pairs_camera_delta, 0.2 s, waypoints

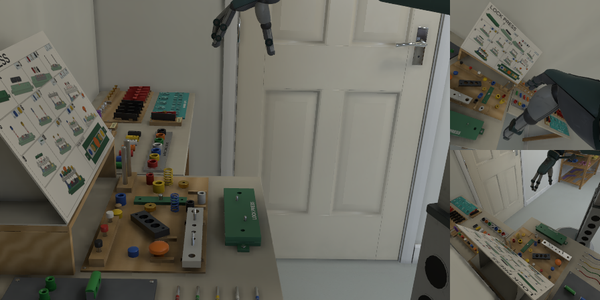R 39 -220 1087, -11 92 39, -97 -18 16, 96, tips 15 -12 123, 21 106 124, 4 106 125. Base. Camera 558, 3 -93 -37

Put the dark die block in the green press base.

position x=+0 y=+3 z=+1 | base forward=+0 left=+0 turn_left=+0.0
